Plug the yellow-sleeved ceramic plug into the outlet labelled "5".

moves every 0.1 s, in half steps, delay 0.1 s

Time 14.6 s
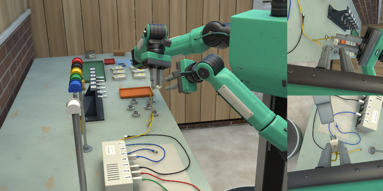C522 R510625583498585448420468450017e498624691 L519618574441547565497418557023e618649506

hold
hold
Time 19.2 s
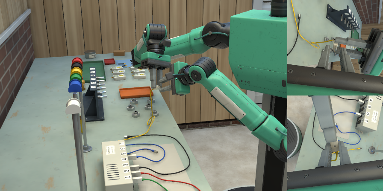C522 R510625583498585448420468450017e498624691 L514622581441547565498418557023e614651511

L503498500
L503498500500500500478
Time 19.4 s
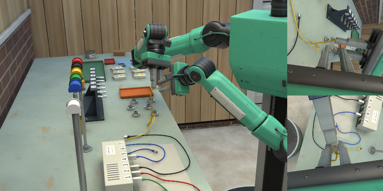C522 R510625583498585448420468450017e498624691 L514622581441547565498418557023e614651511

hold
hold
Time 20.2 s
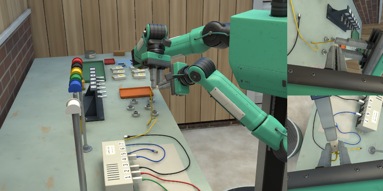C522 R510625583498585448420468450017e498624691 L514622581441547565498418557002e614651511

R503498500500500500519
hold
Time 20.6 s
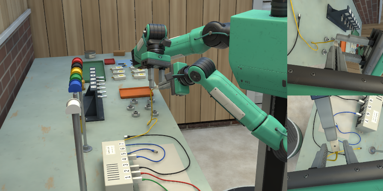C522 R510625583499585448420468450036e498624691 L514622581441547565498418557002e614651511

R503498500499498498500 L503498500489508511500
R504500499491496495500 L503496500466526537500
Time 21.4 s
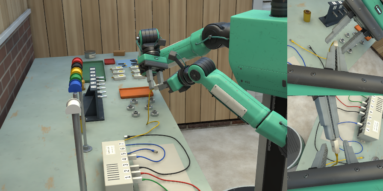C522 R510626582511575435420468449036e506636694 L514622581440547565569488572002e615642502

R503500498485494491500 L503498500443544560500
L503498500469524535500
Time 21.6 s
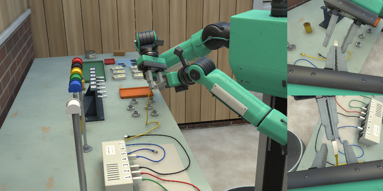C522 R510626582516570430420468449036e509641694 L514622581441547565579521557002e615639499

L503498500490508510500
R503498500500500500500 L504498499
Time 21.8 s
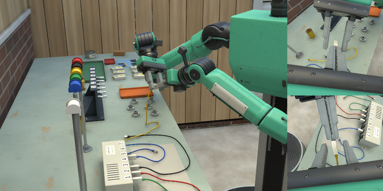C522 R511626582518569429420468449036e511644694 L513622581440547565580533550002e615637497

L504498499500500500500
L503498500
R502496503500500500492
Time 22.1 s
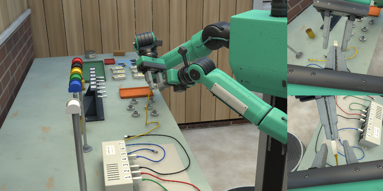C522 R511626582518569429420468449036e511644694 L514622581441547565581533549002e615637497

R502494506498500501500
R503494508498502501472
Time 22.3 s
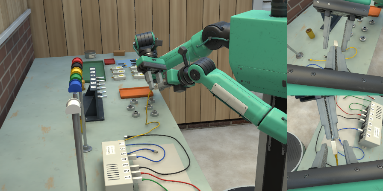C522 R510626582518569429420468449028e511644694 L514622581441547565580533549002e615637497

hold
hold
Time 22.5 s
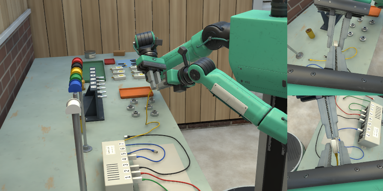C522 R510626583517568429420467450009e512644695 L514622581441547565580533549002e615637497

hold
hold
hold
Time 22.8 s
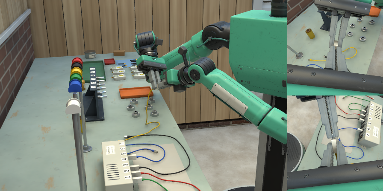C522 R511626583517568429420467450009e512644695 L514622581441547565581533549002e615637497

hold
hold
R504496502
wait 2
L502498499500500500520
hold
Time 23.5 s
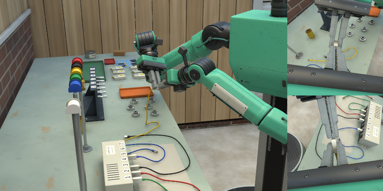C522 R511626583517568429420467450009e512644695 L514622581441547565581533549002e615637497

hold
hold
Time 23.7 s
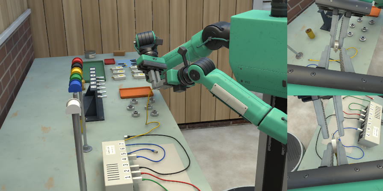C522 R511626583517568429420467450009e512644695 L513622581441547565581533549022e615637497

L506498501
L516488488
L533478471
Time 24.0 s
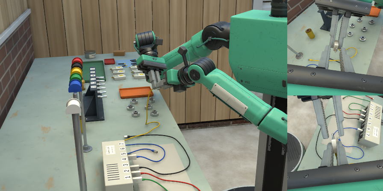C522 R511626583517568429420467450009e512644695 L514622581441547565581533549022e615637497

R501496492502504496500 L559472461
R499494483507510489500 L583474463
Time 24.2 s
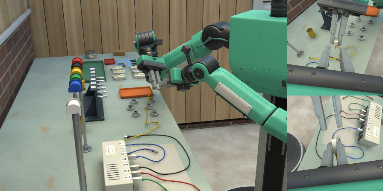C522 R511626583517568429420468450009e512644695 L518620577441547565580533549022e617636495

R496492472515516483500 L595478466
R494492467519520479500 L599482470
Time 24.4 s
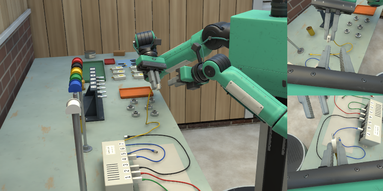C522 R510625581517570430416473453009e510642694 L527617573440547565580533550022e623636490

R491490463520522477500 L589486478500500500500
R491490463521524475500e451466447 L573490483
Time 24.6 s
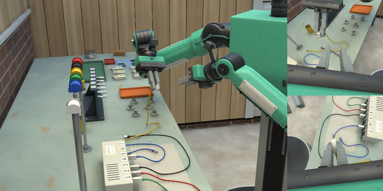C522 R509625577518573435411484457009e504636691 L537616570440547565580533550022e631637486

R491490463521524475500 L547494491
R493490462520522477500
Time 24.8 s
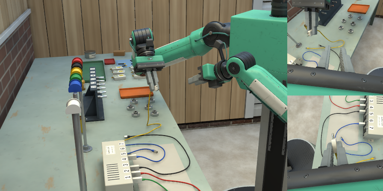C522 R508624573520577439407496464009e499632686 L543615568440547565580533550022e637637483

R493490462519522475500
R493488462520522474500
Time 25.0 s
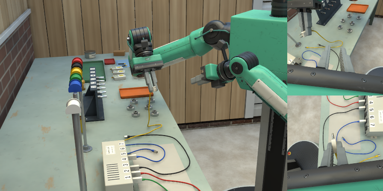C522 R507623569522579443404506472009e495630679 L544615568440547565580533550022e639637482

R495490461520524477500
R495492461519524479500
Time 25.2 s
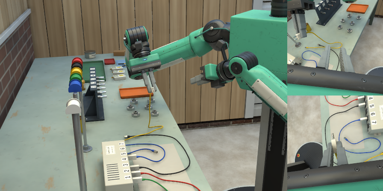C522 R506622565526581447404518480009e492631671 L544615568440547565580533550022e638637482

R495496461519526479500
R493498459519528479500
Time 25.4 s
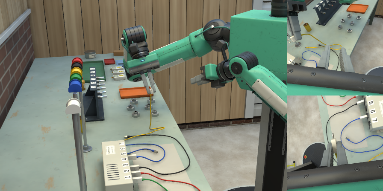C522 R505622560527583451404526491009e490630664 L544615568440547565580533550022e638637482

R493502459519530482500
R495506461518530484500
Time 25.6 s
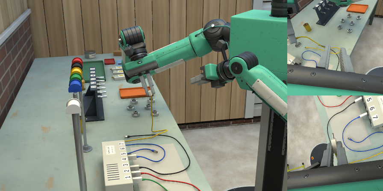C522 R504622556529584454406534503009e489630657 L544615568440547565580533550022e638637482

R495510461517532486500
R495514461517534489500
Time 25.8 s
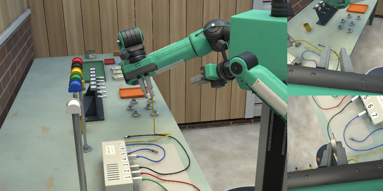C522 R503623552529585457409539515009e488630652 L544615568440547565580533550022e638637482

R493518462516534495500e493486465
R493524462515536496500e490478475
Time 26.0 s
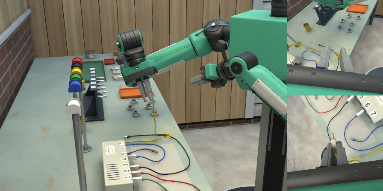C522 R502625548527587459413541529009e488630647 L544615568440547565580533550022e638637482

R493526465516536498500e493486472
R494530467516536500500
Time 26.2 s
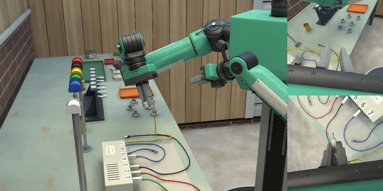C522 R501628544523589461419540542009e486628644 L544615568440547565580533550022e638637482

R495534468514536504500
R495536468513536507500
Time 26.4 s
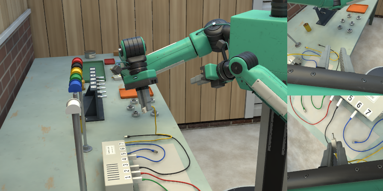C522 R500632539516592464426536558009e486628639 L544615568440547565580533550022e638637482

R495538471513536507500
R495540474513536510500
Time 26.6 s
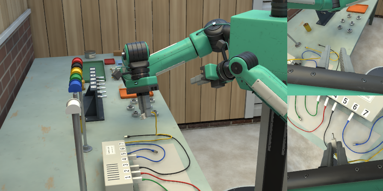C522 R500635537511594467432532566009e487628637 L544615568440547565580533550022e638637482

R496542475514536512500
R496542475513536513500
